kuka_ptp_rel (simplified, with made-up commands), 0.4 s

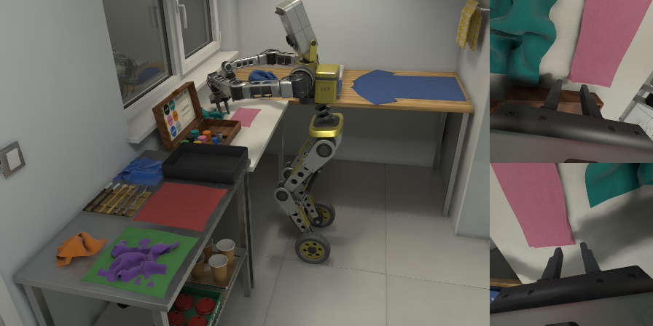R joints 85 36 -89 71 95 -97 -55, 501 -232 68, -23 0 -97, 97 0 -23, 34. L joints 84 3 -86 52 93 -98 -40, 501 13 71, -23 0 -97, -97 0 23, 34. Torso joints 358. Base. Camera -242 2148 959, 25 -84 -48, -96 -26 -5

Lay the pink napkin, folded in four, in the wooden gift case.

R: PTP_REL {A1 2.03, A2 0.90, A3 -1.85, A4 2.05, A5 1.18, A6 1.01, A7 1.03}
L: PTP_REL {A1 0.73, A2 0.86, A3 0.13, A4 2.56, A5 -0.51, A6 0.17, A7 1.67}
SET_torso({t1 -1.5})
